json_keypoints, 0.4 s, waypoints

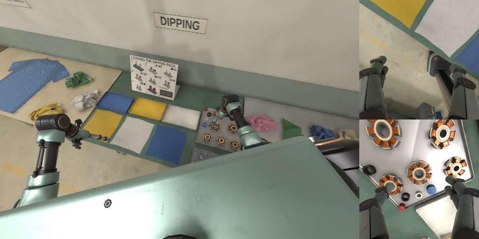R 453 -382 107, 0 1 -100, -55 84 1, 109, tips 0 -64 146, 12 62 147, -12 62 147. L 430 401 233, 0 0 -100, 0 -100 0, 126, tips 0 75 145, 12 -74 147, -12 -74 147. Base. Camera 117 -15 873, 47 -11 -88, -23 -97 0
{"right": {"points": [453.1, -382.8, 227.0, 487.9, -435.8, 106.5, 417.6, -328.2, 107.4], "thumb": [0.0, -63.7, 145.7], "index": [11.5, 61.6, 146.8], "middle": [-11.5, 62.4, 146.8]}, "left": {"points": [430.1, 400.9, 352.8, 429.8, 328.0, 232.7, 429.8, 474.1, 232.9], "thumb": [0.0, 75.1, 145.5], "index": [11.5, -74.1, 146.5], "middle": [-11.5, -74.1, 146.5]}, "base": [0.0, 0.0, 0.000]}

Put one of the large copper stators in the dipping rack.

{"right": {"points": [452.6, -382.6, 207.4, 489.9, -429.9, 87.4, 415.9, -334.9, 87.4], "thumb": [0.0, -58.5, 145.8], "index": [11.5, 56.3, 147.2], "middle": [-11.5, 56.7, 147.3]}, "left": {"points": [430.0, 400.8, 352.9, 429.7, 327.9, 232.8, 429.7, 474.0, 233.0]}, "base": [-0.1, -0.1, 0.000]}
